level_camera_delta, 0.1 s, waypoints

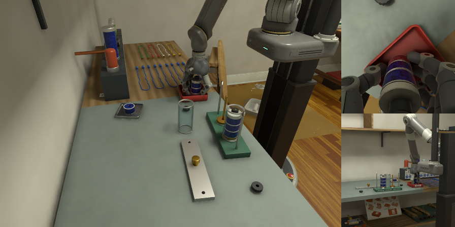R 120 513 954, 0 100 0, -79 0 62, 49, tips 0 -34 175, 30 26 177, 0 38 178, -30 26 176. Base. Camera 548, -1 56 83, 100 1 0

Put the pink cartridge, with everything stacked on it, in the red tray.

R500500501500500500514t500492500i500513501m500505500r500513501 B500500500
